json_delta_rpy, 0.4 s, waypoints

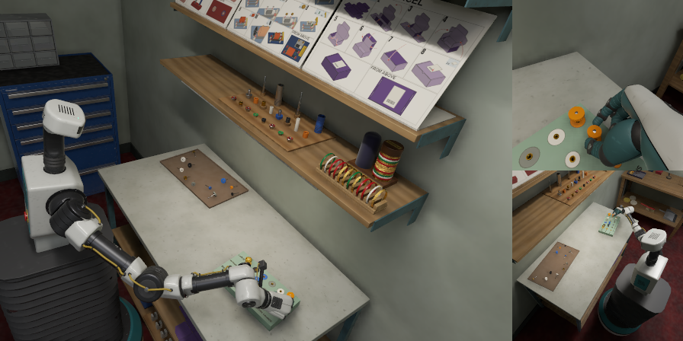R 628 -624 61, 44 37 -82, 68 -73 3, 9, tips 15 31 124, 16 65 125, 7 45 65, -10 42 57, -22 41 53. Base. Camera -10 -1207 1189, 49 66 -57, 85 -52 13

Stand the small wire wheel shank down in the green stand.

{"arm": {"position": {"x": 17.6, "y": 47.9, "z": 20.0}, "rotation": {"roll": -3.8, "pitch": 5.4, "yaw": -1.9}, "grip": 0.19, "thumb": {"thumb_x": 0.0, "thumb_y": -7.1, "thumb_z": 0.0}, "index": {"index_x": -0.6, "index_y": 4.9, "index_z": 0.1}, "middle": {"middle_x": 0.0, "middle_y": -0.3, "middle_z": 6.4}, "ring": {"ring_x": 0.1, "ring_y": -1.6, "ring_z": 7.7}, "little": {"little_x": 0.0, "little_y": -1.0, "little_z": 4.0}}}
